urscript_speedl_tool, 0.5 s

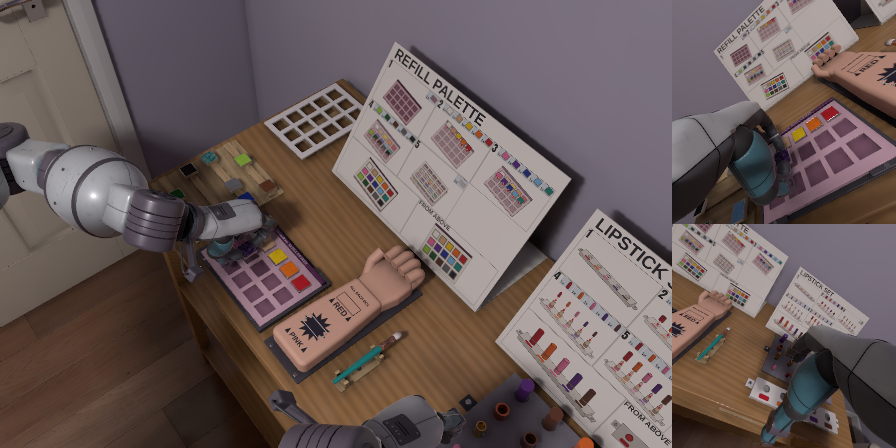R 79 902 286, 0 100 0, 83 0 55, 119, tips 21 -14 152, 30 130 154, 6 130 155. L -165 1056 717, 6 99 14, -78 14 -61, 11, tips 24 -35 133, 26 -78 136, 9 -55 81. Camera 1083, 0 81 59, 100 0 0

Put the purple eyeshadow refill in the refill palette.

speedl(in_tool([0.000, 0.000, 0.000, 0.00, 0.00, 0.00]), a=5) # right
rq_move(0) # right
set_thumb([0.000, 0.000, 0.000]) # right
set_index([0.000, 0.000, 0.000]) # right
set_middle([0.000, 0.000, 0.000]) # right
speedl(in_tool([0.001, 0.000, 0.022, -0.01, -0.02, 0.00]), a=5) # left
rq_move(255) # left
set_thumb([0.000, 0.000, 0.000]) # left
set_index([0.000, 0.000, 0.000]) # left
set_middle([0.000, 0.000, 0.000]) # left
